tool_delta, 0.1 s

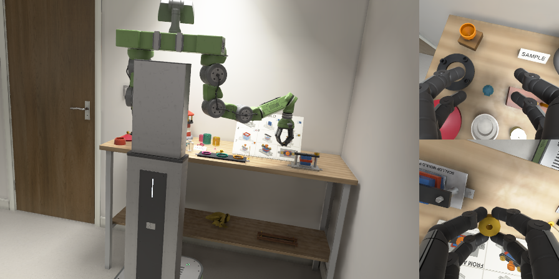R 468 414 1851, -1 100 0, -99 -1 -10, 5, tips 19 -9 146, 18 11 146, -18 8 145, -18 -8 146. L -389 395 2258, -4 84 54, 100 3 2, 64, tips 18 40 147, 18 -40 146, -18 -40 146, -18 40 147. Base. Camera 544, 2 22 97, 100 -8 0

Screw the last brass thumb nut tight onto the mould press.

R517460499500501485495t500504499i500494498m500495498r500505498 L500501500500500500501t500500500i500500500m500500500r500500500 B500500500
